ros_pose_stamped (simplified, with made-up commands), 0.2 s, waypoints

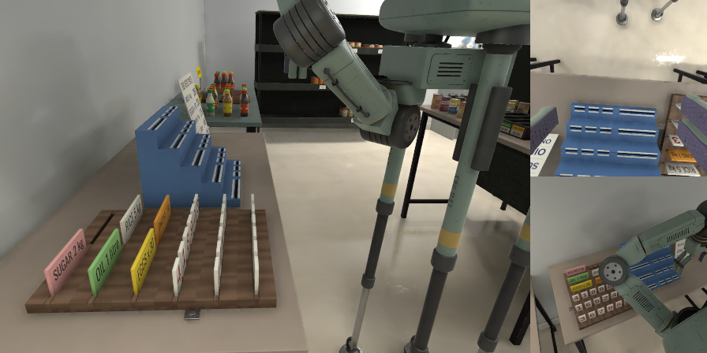R 439 -173 307, 0 0 -100, 0 100 0, 120. Base. Camera 641 757 400, -13 -91 -38, -99 13 3
pose: {position: {x: 0.4392, y: -0.1729, z: 0.3070}, orientation: {x: 0.000, y: -1.000, z: 0.000, w: 0.000}}
gripper: {position: 0.1200}
base: {forward: 0.0000, left: 0.0000, turn_left: 0.000}

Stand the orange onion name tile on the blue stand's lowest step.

pose: {position: {x: 0.4383, y: -0.1736, z: 0.3073}, orientation: {x: 0.000, y: -1.000, z: 0.000, w: 0.000}}
base: {forward: 0.0355, left: 0.0087, turn_left: -0.061}
